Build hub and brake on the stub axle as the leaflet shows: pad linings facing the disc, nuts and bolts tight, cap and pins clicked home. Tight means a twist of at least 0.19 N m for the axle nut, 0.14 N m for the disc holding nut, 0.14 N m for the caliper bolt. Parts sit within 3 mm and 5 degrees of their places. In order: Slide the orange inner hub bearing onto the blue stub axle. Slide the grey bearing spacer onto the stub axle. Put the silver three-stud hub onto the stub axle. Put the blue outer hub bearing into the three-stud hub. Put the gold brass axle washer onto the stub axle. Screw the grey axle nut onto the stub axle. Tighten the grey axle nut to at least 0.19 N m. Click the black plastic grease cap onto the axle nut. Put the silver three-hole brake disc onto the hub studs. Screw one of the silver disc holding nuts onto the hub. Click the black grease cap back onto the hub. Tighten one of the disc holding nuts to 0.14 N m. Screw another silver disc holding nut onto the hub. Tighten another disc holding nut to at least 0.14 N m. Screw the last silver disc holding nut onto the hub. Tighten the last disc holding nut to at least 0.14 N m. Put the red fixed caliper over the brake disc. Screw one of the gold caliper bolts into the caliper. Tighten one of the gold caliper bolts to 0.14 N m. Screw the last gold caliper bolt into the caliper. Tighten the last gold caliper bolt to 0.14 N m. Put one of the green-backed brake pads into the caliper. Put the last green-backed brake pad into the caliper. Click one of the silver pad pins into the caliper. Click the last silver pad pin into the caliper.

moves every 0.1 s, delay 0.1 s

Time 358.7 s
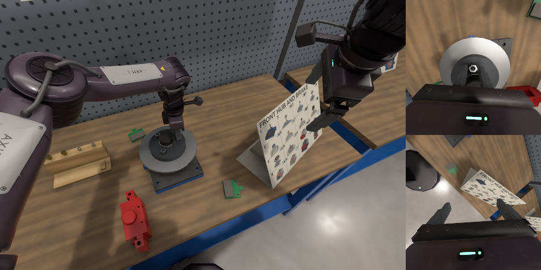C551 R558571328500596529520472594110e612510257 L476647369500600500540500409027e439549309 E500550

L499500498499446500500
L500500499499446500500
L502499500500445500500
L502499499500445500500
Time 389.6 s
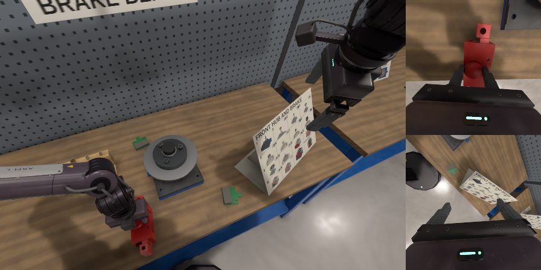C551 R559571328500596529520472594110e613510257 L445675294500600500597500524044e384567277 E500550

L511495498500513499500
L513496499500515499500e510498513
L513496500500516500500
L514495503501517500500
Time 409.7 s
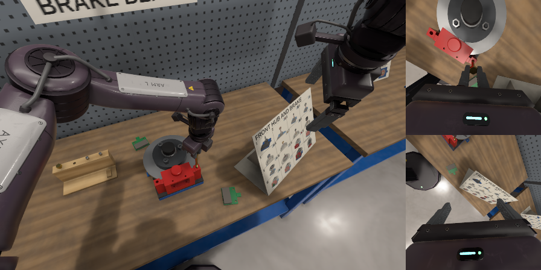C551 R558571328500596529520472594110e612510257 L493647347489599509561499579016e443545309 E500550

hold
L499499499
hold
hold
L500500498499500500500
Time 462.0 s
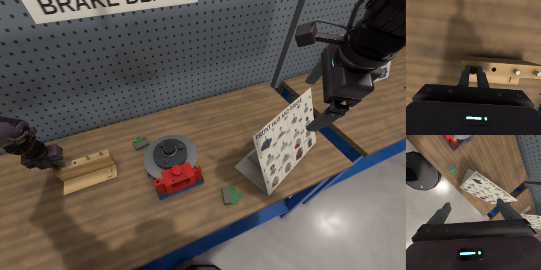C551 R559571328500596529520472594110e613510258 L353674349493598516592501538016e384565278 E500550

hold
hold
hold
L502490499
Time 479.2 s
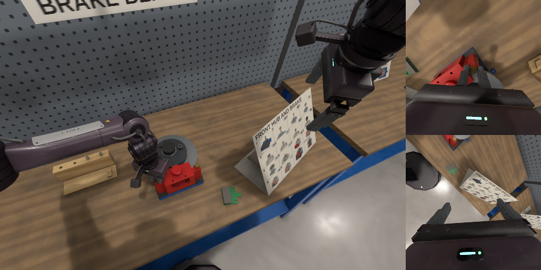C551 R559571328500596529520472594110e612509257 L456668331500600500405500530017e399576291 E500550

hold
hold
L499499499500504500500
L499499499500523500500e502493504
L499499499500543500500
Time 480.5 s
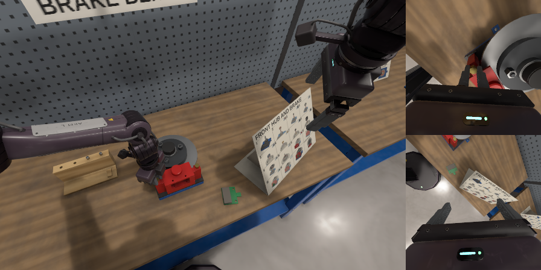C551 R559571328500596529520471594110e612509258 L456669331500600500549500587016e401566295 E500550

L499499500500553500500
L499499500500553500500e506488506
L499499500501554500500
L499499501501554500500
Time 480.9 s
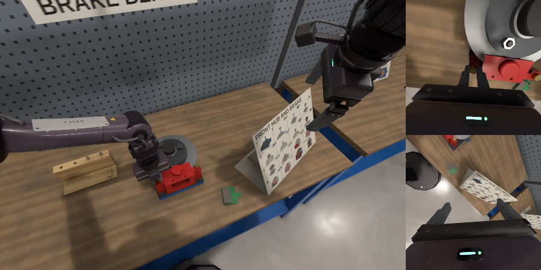C551 R559571328500596529520471594110e612510258 L456669331500600500597500524016e402561297 E500550

L499499501500553500500e507486506
L499499501500553500500
L500499501500554500500
L500499501500554500500e506493503
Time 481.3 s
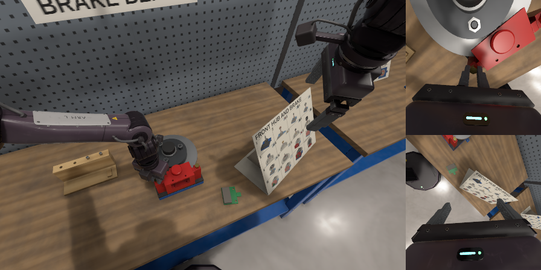C551 R559570328500596529520472594110e612509258 L456668331500600500584500445016e405555299 E500550

L500499500501553500500
Re499499502 L500499500501553500500e501501500
L500499500500554500500
Re499499501 L500499500500554500500e501501501
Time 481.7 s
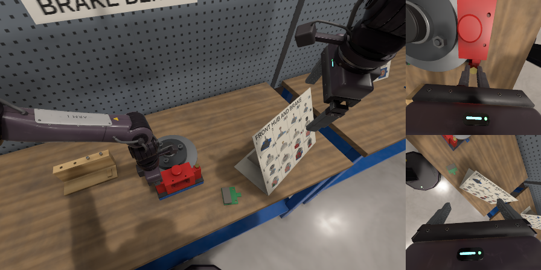C551 R559571328500596529520472594110e612509258 L456669331500600500517500402016e406555299 E500550

L500499500500553500500
L500499500500553500500
L500499500500554500500
L500499500500550500500
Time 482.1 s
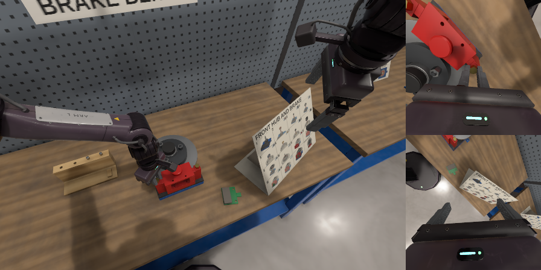C551 R559571328500596529520471594110e612509258 L456669331500600500440500420016e408551301 E500550

L500499499500531500500
hold
hold
L500499499500500500500
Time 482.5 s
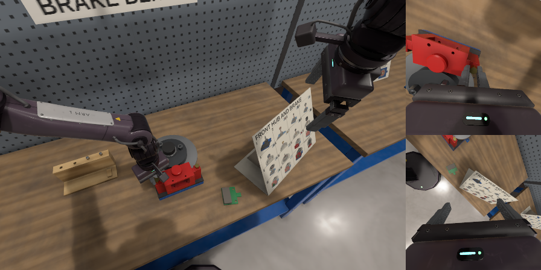C551 R559571328500596529520472594110e612509257 L456669331500600500421500439016e409550301 E500550

hold
L500499499500500500510
hold
hold
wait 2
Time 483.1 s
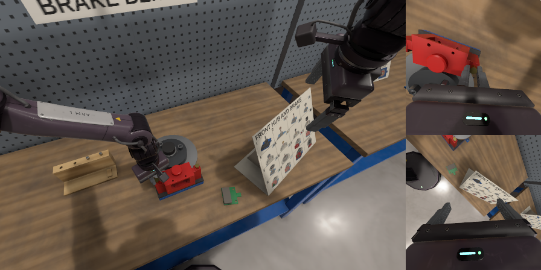C551 R559571328500596529520472594110e612509257 L456669331500600500420500439025e409550301 E500550

hold
L499500499500496500500
L499500499500476500500
L499500498500454500500
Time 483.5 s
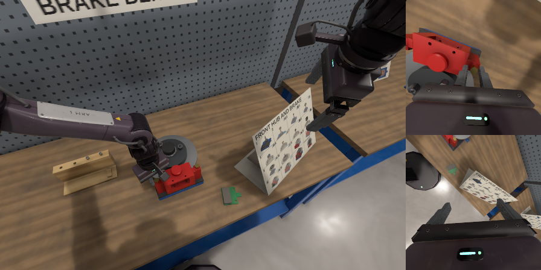C551 R559571328500596529520472594110e612509257 L456669331500600500431500428026e408551301 E500550

L500499498500445500500
L499499499500443500500
L499500499500443500500
L499500499500443500500
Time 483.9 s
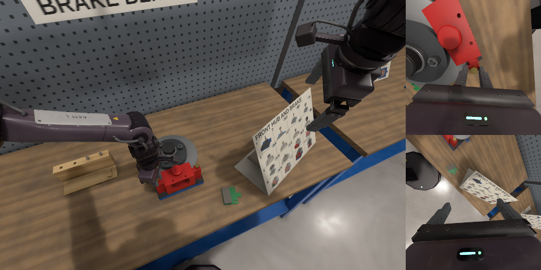C551 R559571328500596529520472594110e612509257 L456669331500600500510500400026e404557298 E500550

L500499499501443500500
L500499499501443500500e497510497
L500500499500443500500
L500499499500443500500
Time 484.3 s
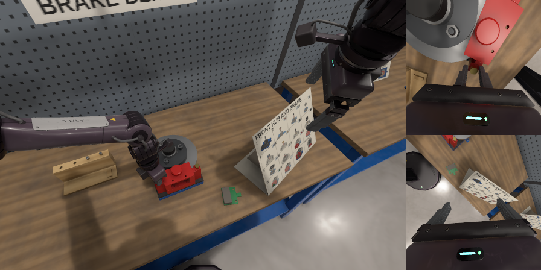C551 R559571328500596529520472594110e612509257 L456669331500600500583500444026e402562296 E500550

L499499498500443500500
L499500499500443500500
L500500499500443500500
L500499499501443500500e499509497
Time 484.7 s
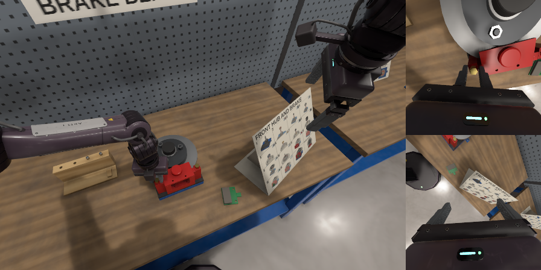C551 R559571328500596529520472594110e612509257 L456669331500600499596500527026e400568294 E500550

L500499499501444500500
L500500498500443500500
L499500499500443500500
L499499499500443500500
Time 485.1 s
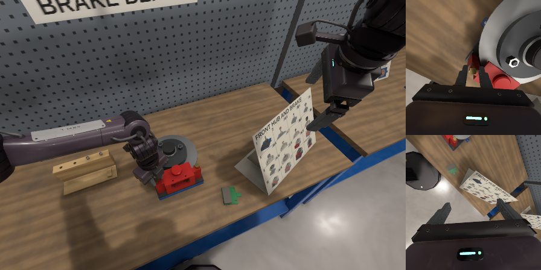C551 R559571328500596529520472594110e612509257 L456669331500600500541500591026e399573292 E500550

L500499499500443500500e502509498
L500500499500443500500
L501500499500443500500e502499502
L500500498500444500500
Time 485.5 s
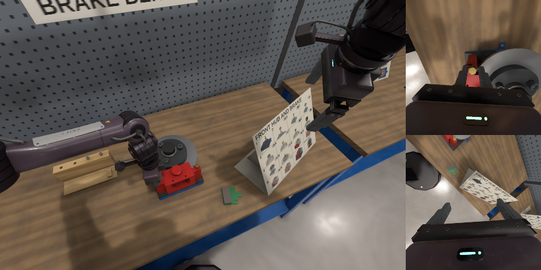C551 R559571328500596529520472594110e612509257 L456669331500600500457500590026e400575291 E500550

L500498500500443500500e502499502
L499499498500447500474e501499501
L500499499500467500500
hold
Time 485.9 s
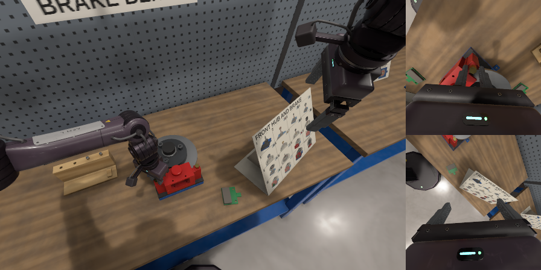C551 R559571328500596529520472594110e612509257 L456669331500600500408500540026e400576291 E500550

hold
L499499499
L499499499501500500500
L499499499501504500500
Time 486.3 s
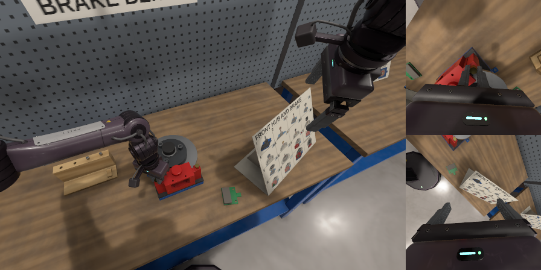C551 R559571328500596529520472594110e612509257 L456669331500600500408500539016e399576291 E500550

L499499499500524500500
L499499499500545500500e503491506
L499499499500555500500
L499499499500557500500
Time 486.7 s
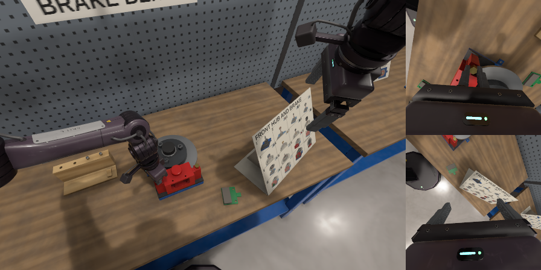C551 R559571328500596529520472594110e612509257 L456669331500600500443500583016e399572292 E500550

L499499500500557500500
L499499500500558500500e504488506
L499499500500558500500
L499499500500557500500
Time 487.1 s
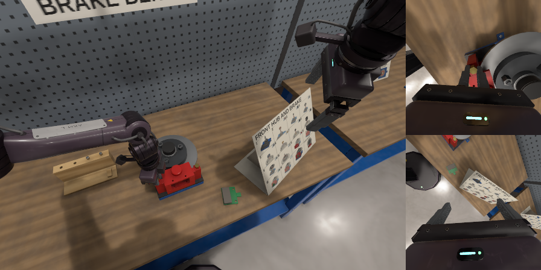C551 R559571328500596529520471594110e612509258 L456669331500600500527500596016e401568294 E500550

L499499500501557500500e504488506
L499499500501557500500
L499499500500557500500
L499499501500557500500
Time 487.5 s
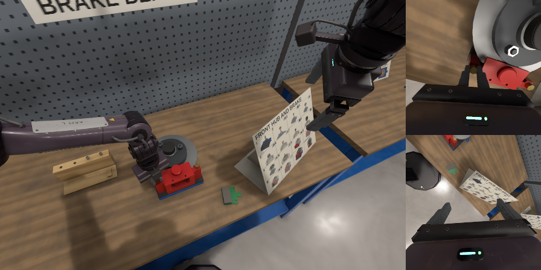C551 R559571328500596529520472594110e612509258 L456669331500600499591500542016e402563296 E500550

L499499501501557500500e508486507
L499499501501558500500
L499499501500558500500
L500499501500557500500
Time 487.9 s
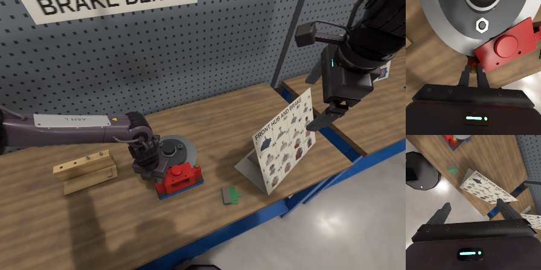C551 R559571328500596529520472594110e612509258 L456669331500600499590500457016e404558299 E500550

L500499501501557500500e505491503
L500499501501557499500
Re499500502 L500499500500557500500e502500501
L500499500500557500500e501502500
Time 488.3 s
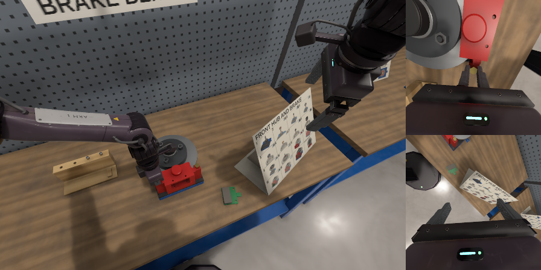C551 R559571328500596529520471594110e612509258 L456669331499600500526500403016e406555300 E500550

L500499500500557499500e502500501
L500499500500557500500
L500499500500558500500
L500499500500553500500
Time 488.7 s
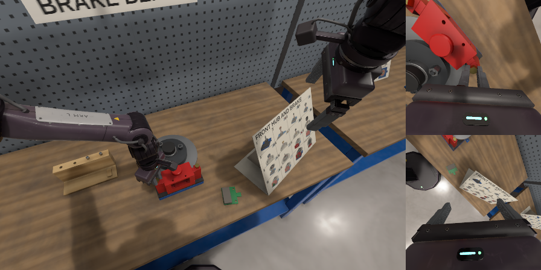C551 R559570328500596529520471594110e612509258 L456669331500600500442500418016e407552301 E500550

L500499499500533500500
hold
hold
L500499499500500500500
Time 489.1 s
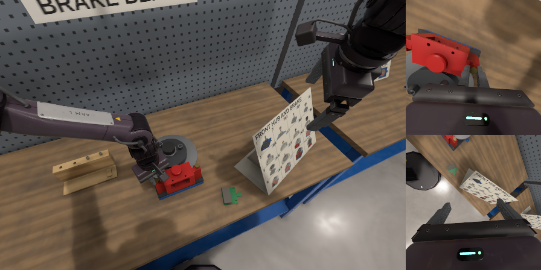C551 R559570328500596529520472594110e612509257 L456669331500600500421500439016e409550301 E500550

L500499499500500500510
hold
hold
hold
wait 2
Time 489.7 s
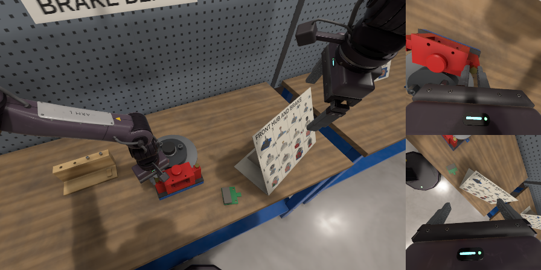C551 R559570328500596529520472594110e612509257 L456669331500600500421500439026e409550301 E500550

L499500499500496500500
L499500499500476500500
L499499498500454500500
L500499498500445499500
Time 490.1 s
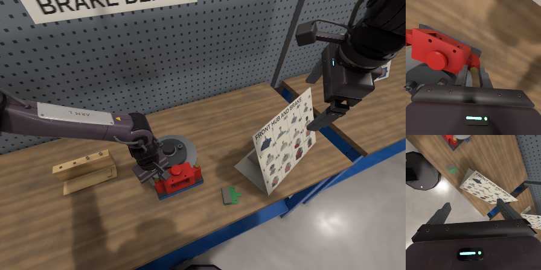C551 R559570328500596529520472594110e612509257 L456669331500600500439500421026e407553300 E500550

L499500499501443500500
L499500499500443500500
L500499499500443500500
L500499499500443500500
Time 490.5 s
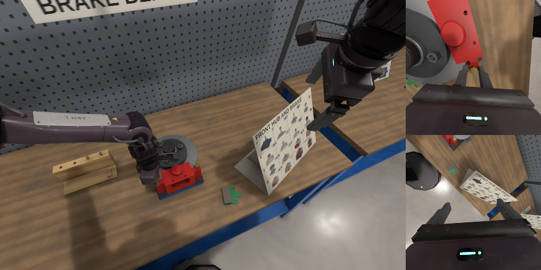C551 R559570328500596529520472594110e612509257 L456669331500600500521500402026e403559298 E500550

L500500499500443500500
L500500499500443500500
L500499499501443500500e500510498
L499499499501443500500
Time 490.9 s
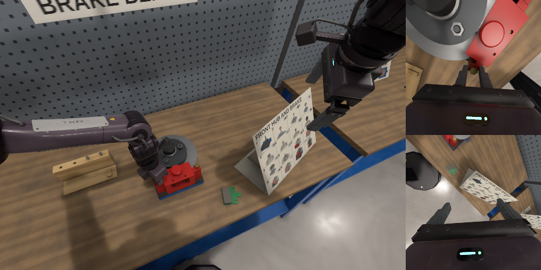C551 R559570328500596529520472594110e612509257 L456669331500600500589500454026e401565295 E500550

L500500498500443500500
L499500498500443500500
L500499499500443500500
L500499499500443500500
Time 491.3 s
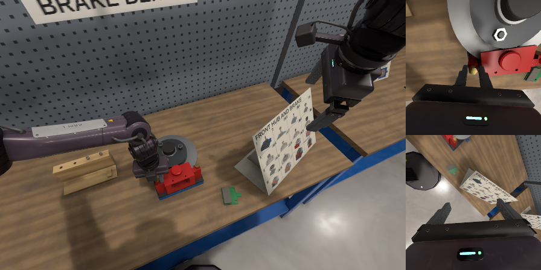C551 R559571328500596529520472594110e612509257 L456669331500600500592500538026e400570293 E500550

L499500499500443500500e501508498
L499500499500443500500
L500499499500443500500
L500499499500443500500
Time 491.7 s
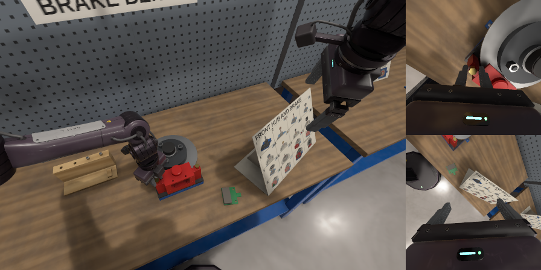C551 R559571328500596529520472594110e612509257 L456669331500600500530500595026e399575291 E500550

L500499499500444500500e501503500
L500500499500443500500e502499502
L500499499500443500500
L500499499500443500500e502499502
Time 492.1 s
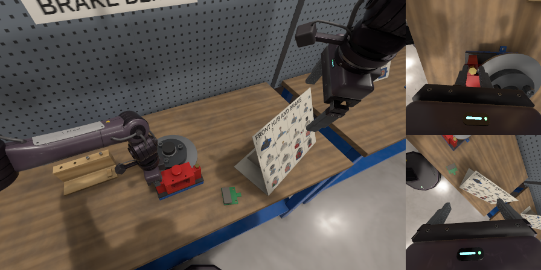C551 R559571328500596529520472594110e612509257 L456669331500600500447500585026e399576291 E500550

L499500499500447500474
L500499499500467500500
hold
hold
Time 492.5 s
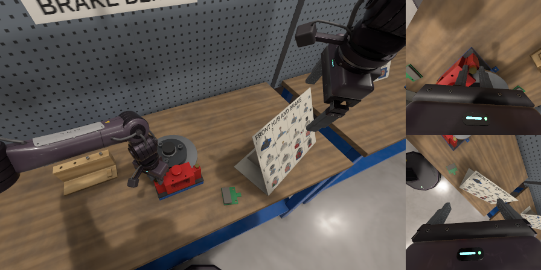C551 R559571328500596529520472594110e612509257 L456669331500600500407500538026e399576291 E500550

L500499499500500500500
hold
L499499500501504500500
L499499500501524500500
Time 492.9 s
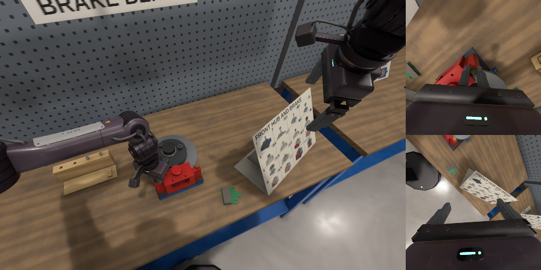C551 R559571328500596529520472594110e612509257 L456669331500600500408500538016e399576291 E500550

L499499500500546500500e503491506
L499500500500556500500
L499500500501557500500
L499500500501557500500e503488506
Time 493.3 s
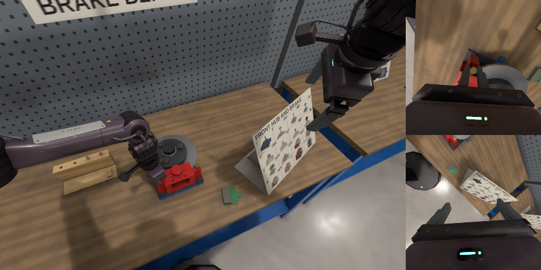C551 R559571328500596529520471594110e612509258 L456669331500600500452500588016e400573293 E500550

L499500500500558500500
L499500500500558500500
L499500500501557500500
L499500500501557500500
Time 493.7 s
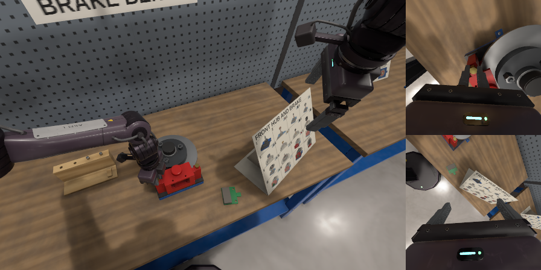C551 R559571328500596529520472594110e612509258 L456669331500600499536501593016e401568295 E500550

L499499500501558500500e506487507
L499499500501558500500
L499500500501558500500
L499500500501557500500
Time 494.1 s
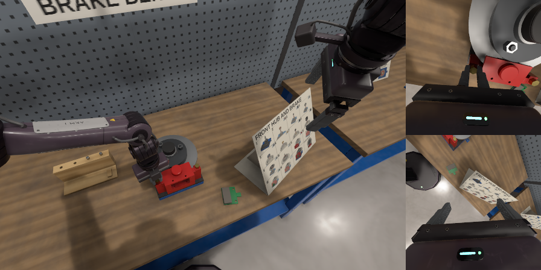C551 R559571328500596529520472594110e612509258 L456669331500600500595500532016e402563297 E500550

L499500501500557500500e507487506
L499500501500558500500
L500500500501558500500
L500500500501557500500
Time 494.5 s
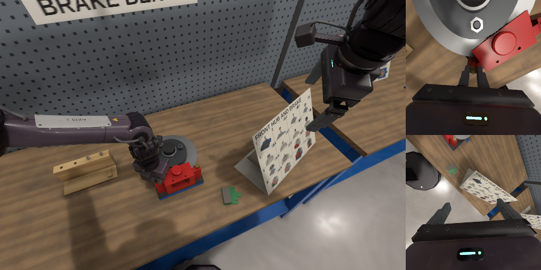C551 R559571328500596529520471594110e612510258 L456670331500600500585500448016e405558299 E500550

L500499500500557500500e505493503
L500499500500557500500e502500501
L500499500500557500500
Re499500503 L500499500500557500500e502500501
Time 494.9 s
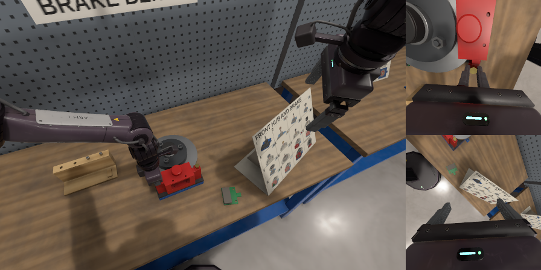C551 R559571328500596529520472594110e612509258 L456669331500600500515500401016e406555300 E500550

L500500500500558500500
L500500500500557500500
L500500500500553500500
L500499500500533500500
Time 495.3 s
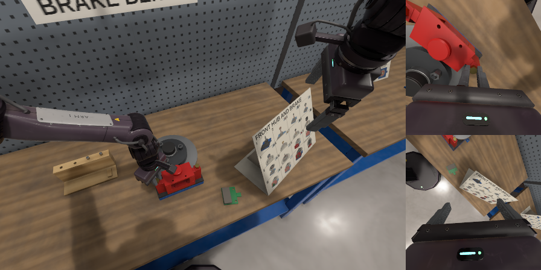C551 R559571328500596529520471594110e612510258 L456670331500600500435500424016e408552301 E500550

L500499500500512500500
hold
hold
L500499499500499500510
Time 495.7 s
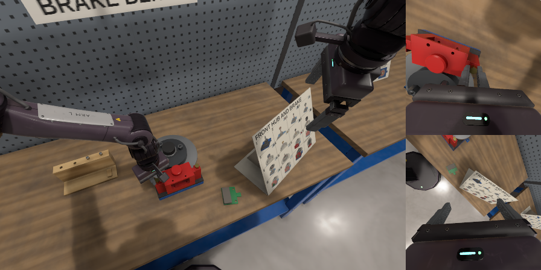C551 R559571328500596529520472594110e612510258 L456669331500600500421500439016e408551301 E500550

hold
hold
hold
hold
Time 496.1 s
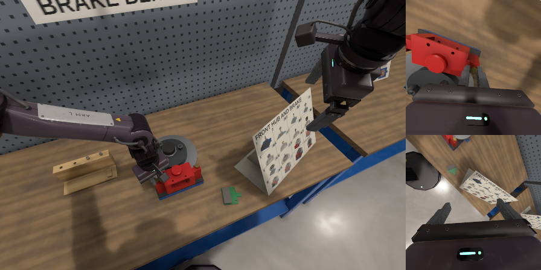C551 R559571328500596529520472594110e612510258 L456669331500600500421500439023e408551301 E500550

hold
L499500499500496500500
L499500499500476500500
L499500498500454500500
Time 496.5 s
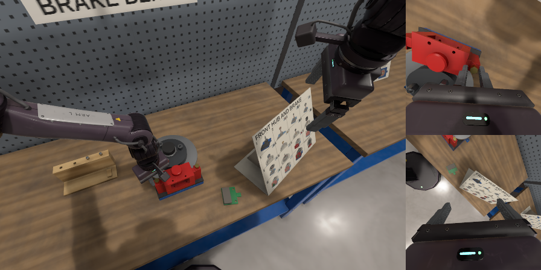C551 R559571328500596529520472594110e612510258 L456669331500600500432500427026e407552300 E500550

L499500498500445500500
L499499499500443500500
L499499499500443500500
L500500499501443500500
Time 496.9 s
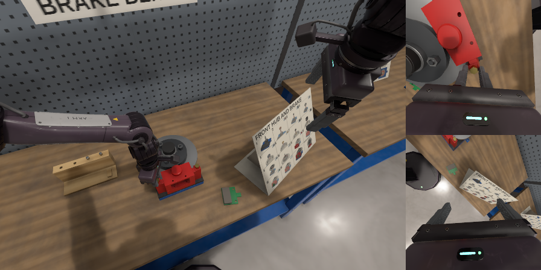C551 R559571328500596529520472594110e613510258 L456669331500600499511499401026e404559298 E500550

L500500499501443500500
L500499499500443500500
L500499499500443500500e498510497
L499500499500443500500
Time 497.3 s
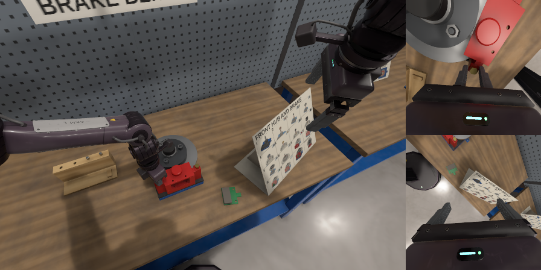C551 R559571328500596529520472594110e612510258 L456669331500600500583500444026e402564296 E500550

L500500499500443500500
L500499499500444500500
L500499499501444500500
L499500498501443500500e499508497
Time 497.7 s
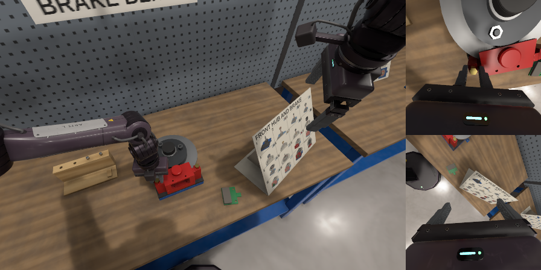C551 R559571328500596529520472594110e612510258 L456669331500600500596500527026e400570293 E500550

L499500498500443500500
L500499499500443500500
L500499499500443500500
L500499499500443500500
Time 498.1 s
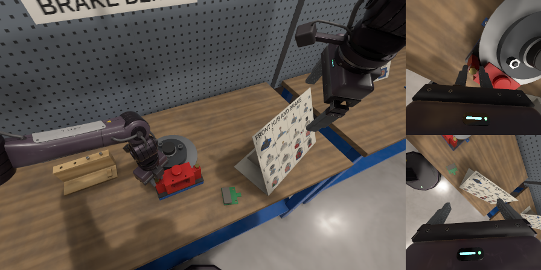C551 R559571328500596529520472594110e612510258 L456669331500600500541500591026e400574292 E500550

L500500499500443500500
L500500499500443500500e502503500
L500499499500443500500e502499502
L500499499500443500500e501500501
